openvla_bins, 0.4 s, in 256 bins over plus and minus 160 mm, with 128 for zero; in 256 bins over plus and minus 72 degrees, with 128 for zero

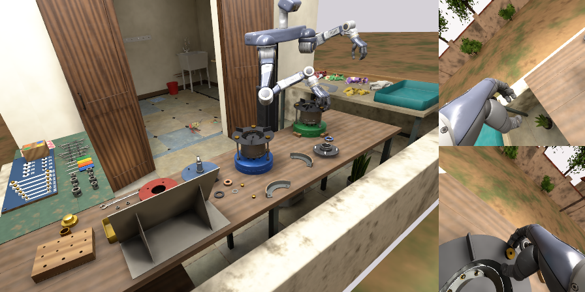R 657 -248 1574, 9 88 47, 57 34 -75, 42, tips 16 16 124, 24 73 125, 6 74 125, -10 40 63, -21 39 58. L 994 -636 1769, 9 88 47, -50 -37 79, 38, tips 15 -20 124, 24 -73 126, 6 -73 126, -10 -40 66, -21 -39 60. Base. Camera 782, -9 -88 -47

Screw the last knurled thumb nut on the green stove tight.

128 128 128 128 128 128 60 128 147 124 126 120 126 128 119 126 128 129 128 129 128 126 128 128 128 128 128 128 102 128 128 128 128 128 128 128 128 128 128 128 128 128 128 128 128 128 128
